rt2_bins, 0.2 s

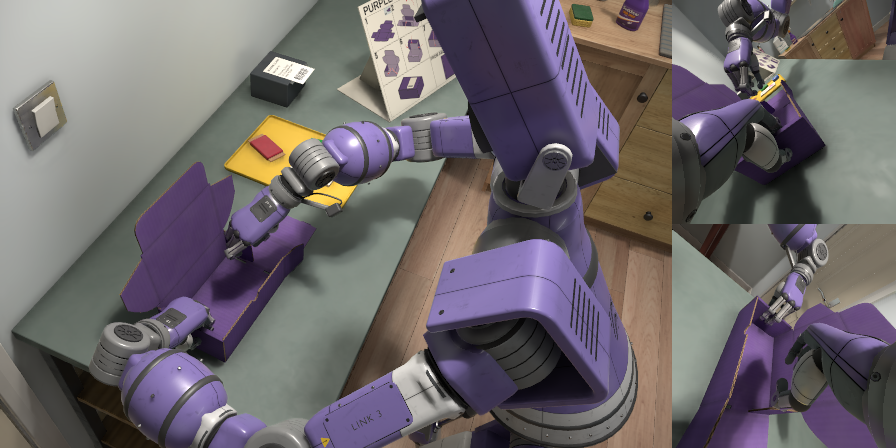R 484 -26 100, 33 -3 -94, 42 90 12, 15, tips 17 26 106, 17 68 108, 6 44 74, -10 40 66. L 496 150 45, 1 -24 -97, 16 96 -23, 3, tips 16 -42 121, 23 -60 126, 5 -61 125, -10 -42 53. Base. Camera 154 612 994, 16 -64 -75, -94 -33 8

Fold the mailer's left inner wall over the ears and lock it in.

0 140 113 128 117 128 155 215 128 128 128 128 128 128 128 128 128 128 128 128 128 128 128 128 128 128 255 128 128 128 128 128 128 128 128 128 128 128 128 128 128 128
